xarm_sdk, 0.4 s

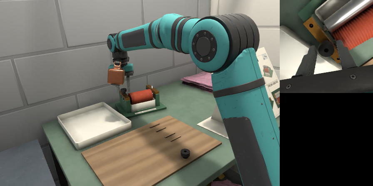R 851 -114 918, 0 0 -100, -67 -75 0, 40. Base. Camera 59 404 1256, 74 -57 -36, -64 -77 -8
arm.set_servo_cartesian([851.5, -113.6, 917.7, -179.8, -0.1, -41.7])
arm.set_gripper_position(310)
base.move(0.0, 0.0, 0.0)

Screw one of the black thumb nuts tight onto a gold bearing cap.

arm.set_servo_cartesian([851.7, -113.5, 918.1, -179.9, 0.0, -40.7])
arm.set_gripper_position(155)
base.move(-0.1, -0.1, 0.0)
